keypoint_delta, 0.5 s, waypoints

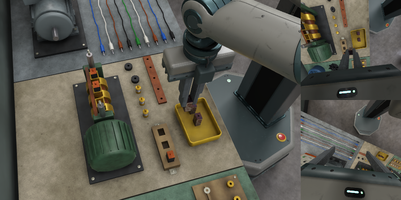R 59 364 834, 0 100 0, 52 0 -85, 128. L 97 576 365, -1 100 0, 96 1 27, 15. Camera 763, 1 85 53, 100 -2 0

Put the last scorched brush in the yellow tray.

R499500500501500500501501500 L561580492488500495517500503
